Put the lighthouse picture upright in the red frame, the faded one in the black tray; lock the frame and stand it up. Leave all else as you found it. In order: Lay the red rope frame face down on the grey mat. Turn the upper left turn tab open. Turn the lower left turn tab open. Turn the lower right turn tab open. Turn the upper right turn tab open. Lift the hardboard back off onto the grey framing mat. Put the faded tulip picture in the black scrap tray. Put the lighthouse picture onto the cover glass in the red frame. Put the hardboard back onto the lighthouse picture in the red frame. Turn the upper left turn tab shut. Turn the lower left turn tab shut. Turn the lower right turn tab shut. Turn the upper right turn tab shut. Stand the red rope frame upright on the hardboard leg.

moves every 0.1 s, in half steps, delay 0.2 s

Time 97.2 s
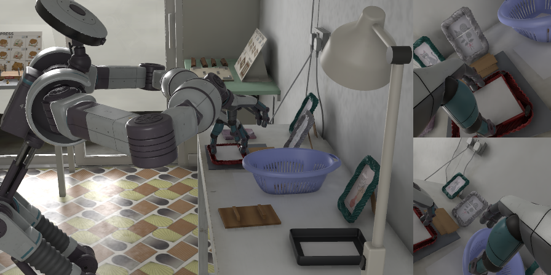C520 R534657715527594518579467552089t521503653i534612655m509612654e463620581 L518697766500600500401500488087t521497654i533389655m509389655e438650866

L500484500t500500499
L502464502t500499500e503474504
L505444505t500498500
L508434515
L511442519
L508464515
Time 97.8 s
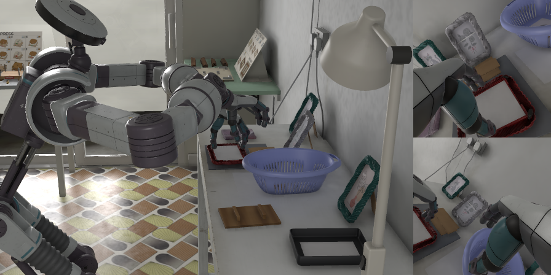C520 R534657715527594518579467552089t521503653i534612655m509612654e463619581 L519688767501600500401501488086t522495653i533389655m509389655e438644867

L503488506
hold
hold
hold
Lt520492501i501489498m500495500
